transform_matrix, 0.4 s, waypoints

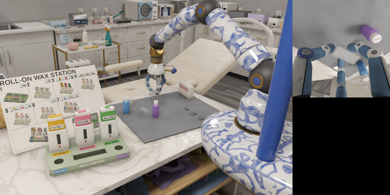R 630 -2 116, 0 0 -100, -9 100 0, 30, tips 0 -23 146, 21 11 146, -19 11 146. Base. Camera -358 797 622, 74 -55 -39, -59 -80 1
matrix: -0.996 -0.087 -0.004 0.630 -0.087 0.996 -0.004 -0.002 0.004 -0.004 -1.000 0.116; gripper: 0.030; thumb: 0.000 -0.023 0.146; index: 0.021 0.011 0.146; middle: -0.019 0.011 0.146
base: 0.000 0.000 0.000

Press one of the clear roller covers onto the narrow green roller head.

matrix: -0.999 0.041 -0.017 0.578 0.041 0.999 0.000 0.131 0.017 -0.001 -1.000 0.170; gripper: 0.015; thumb: 0.000 -0.016 0.143; index: 0.011 0.006 0.142; middle: -0.009 0.005 0.141
